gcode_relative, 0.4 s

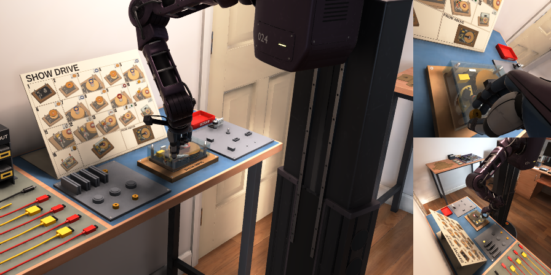R 138 -345 75, 0 0 -100, -58 -82 0, 13, tips 12 26 105, 20 52 106, 5 51 106, -8 34 56, -18 33 50. Base. Camera 859 833 754, -52 -74 -41, -83 55 6

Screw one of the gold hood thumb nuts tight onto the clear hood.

G91 G1 X0.6 Y-0.1 Z0.3 A0.1 B0.0 C-2.8 S0.0
M100 (thumb) 0.7 5.4 -2.2
M100 (index) -0.1 -2.6 -0.8
M100 (middle) 0.1 -2.3 -1.3
M100 (ring) 0.0 0.0 -1.0
